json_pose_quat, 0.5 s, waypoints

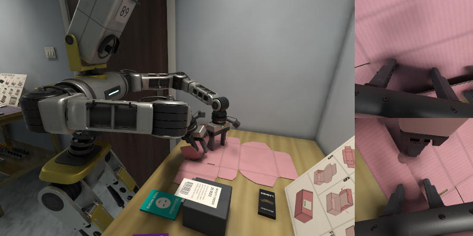R 430 106 35, 39 20 -90, 83 -50 25, 39. L 510 186 15, 1 -1 -100, -71 -71 0, 70. Base. Camera 411 -591 436, -12 93 -34, 99 12 -1
{"right": {"position": [0.430, 0.106, 0.035], "rotation": [0.014, 0.837, 0.499, 0.224], "gripper": 0.039}, "left": {"position": [0.510, 0.186, 0.015], "rotation": [0.002, 0.923, -0.384, 0.006], "gripper": 0.070}, "base": [0.000, 0.000, 0.000]}

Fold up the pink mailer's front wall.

{"right": {"position": [0.432, 0.102, 0.026], "rotation": [0.020, 0.842, 0.495, 0.212], "gripper": 0.040}, "left": {"position": [0.508, 0.188, 0.002], "rotation": [-0.002, 0.923, -0.385, 0.000]}}
